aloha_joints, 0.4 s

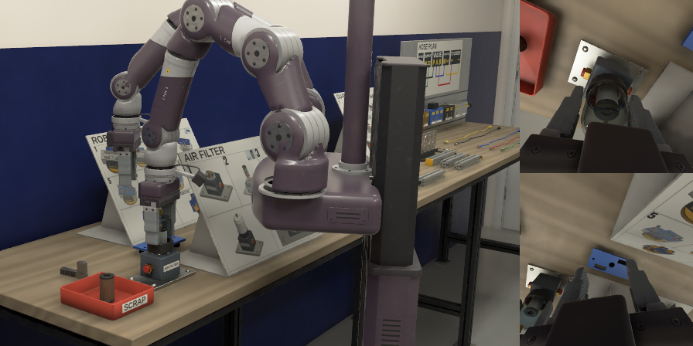R joints -4 24 27 88 -1 42 1, 473 -165 180, -1 -1 -100, 6 -100 1, 54. L joints -29 21 36 104 -1 20 14, 352 28 102, 0 0 -100, -27 -96 0, 62. Torso joints 760. Base. Camera 11 1606 595, 8 -97 -21, -100 -9 3
[-0.508, 0.363, 0.628, 1.807, -0.012, 0.342, 0.245, 0.66, -0.064, 0.412, 0.469, 1.531, -0.011, 0.739, 0.016, 0.57, 0.760, 0.000, 0.000, 0.000]

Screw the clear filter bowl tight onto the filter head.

[-0.513, 0.365, 0.632, 1.798, -0.030, 0.351, 1.097, 0.66, -0.064, 0.412, 0.469, 1.531, -0.011, 0.739, 0.016, 0.57, 0.760, 0.000, 0.000, 0.000]
